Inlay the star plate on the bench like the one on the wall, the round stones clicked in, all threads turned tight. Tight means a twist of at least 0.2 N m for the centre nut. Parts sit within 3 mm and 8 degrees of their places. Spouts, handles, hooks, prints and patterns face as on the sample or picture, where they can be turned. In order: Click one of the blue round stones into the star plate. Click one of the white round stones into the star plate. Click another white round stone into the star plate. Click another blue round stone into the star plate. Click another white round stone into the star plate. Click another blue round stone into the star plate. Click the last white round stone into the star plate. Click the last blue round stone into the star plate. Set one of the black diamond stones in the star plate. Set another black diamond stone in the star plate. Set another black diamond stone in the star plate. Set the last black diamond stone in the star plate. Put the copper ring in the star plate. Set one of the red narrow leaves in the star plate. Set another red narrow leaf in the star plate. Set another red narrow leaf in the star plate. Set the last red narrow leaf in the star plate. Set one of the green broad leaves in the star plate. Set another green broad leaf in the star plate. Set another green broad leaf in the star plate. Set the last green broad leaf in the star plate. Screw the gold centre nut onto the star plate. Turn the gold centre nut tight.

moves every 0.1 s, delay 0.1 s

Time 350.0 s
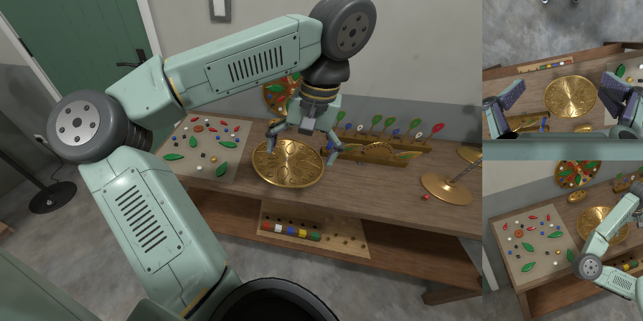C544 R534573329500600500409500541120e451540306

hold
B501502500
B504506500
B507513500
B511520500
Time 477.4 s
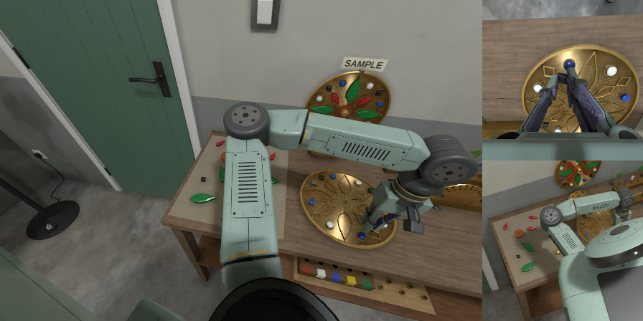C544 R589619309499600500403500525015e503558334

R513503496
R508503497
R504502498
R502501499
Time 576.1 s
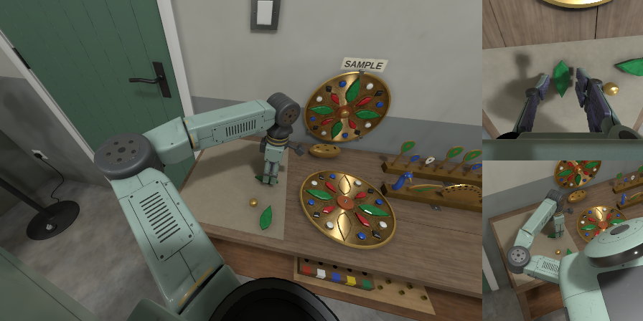C544 R523620357500600500470500404047e444563312

hold
R500500500
hold
hold
hold
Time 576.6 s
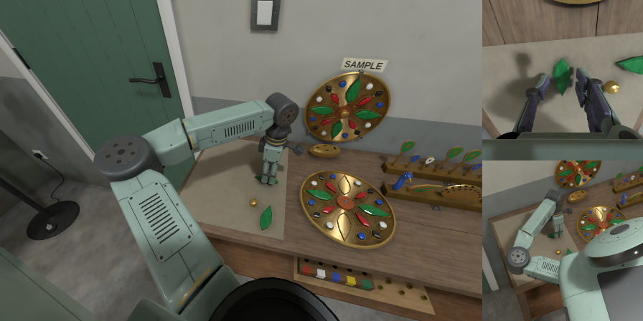C544 R522620357500600500470500404047e444564312

R500502501
R500505501499499500500
R500509501
R500510500
R500509500
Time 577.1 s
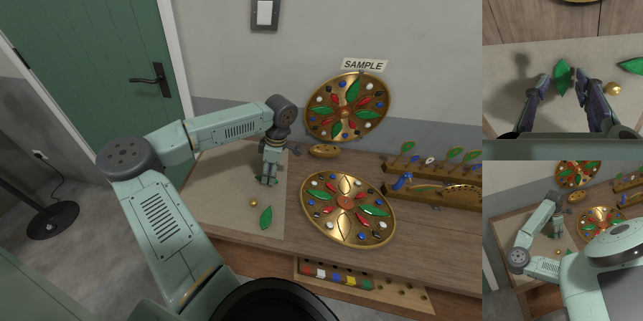C544 R522622358500600499471499404047e444565312

R500507500
R500505500
R500503500
hold
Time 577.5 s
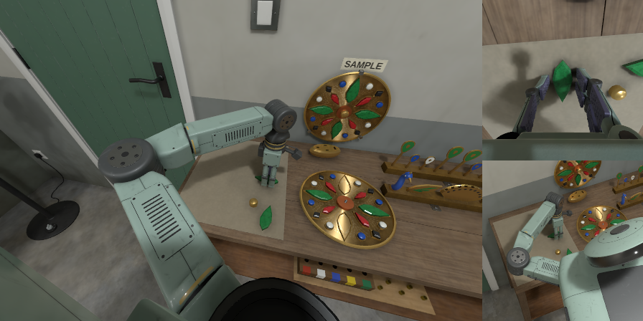C544 R522625358500600499471499404047e444567312

hold
R500500500500500500481
hold
hold
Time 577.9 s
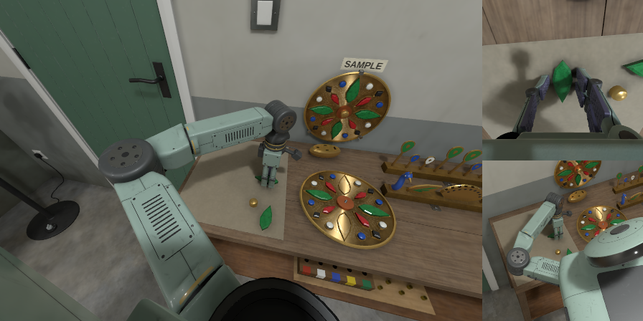C544 R522625358500600499471499404047e444567312

hold
hold
hold
R500500500500500500492
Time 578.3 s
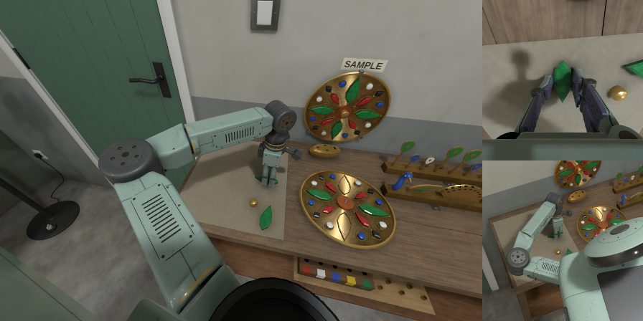C544 R522625358500600499471499404035e444567312

hold
hold
hold
hold
hold
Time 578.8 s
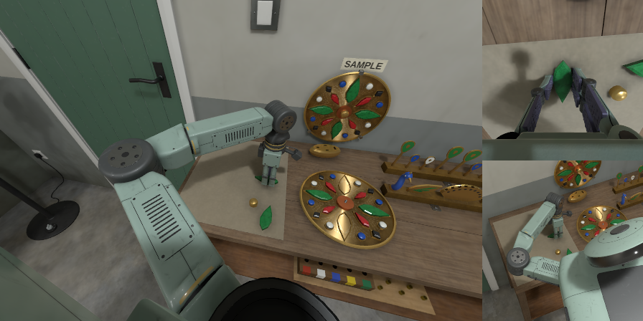C544 R522625358500600499471499404034e444567312

hold
R500497500
R500495500
R500491500
R501489500
R503488498500498501500
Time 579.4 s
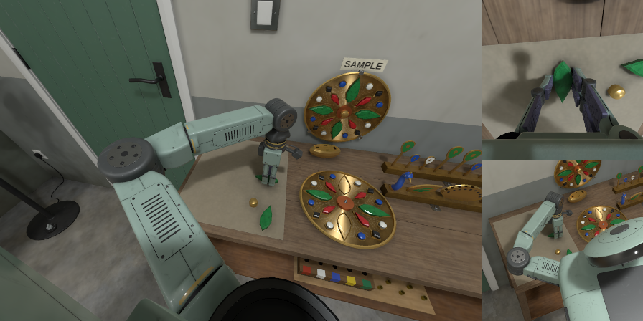C544 R522623358500600499471499404034e444565312

R506488495500495500500
R511490492500491500500
R515494489500488500500
R519497485500485500500
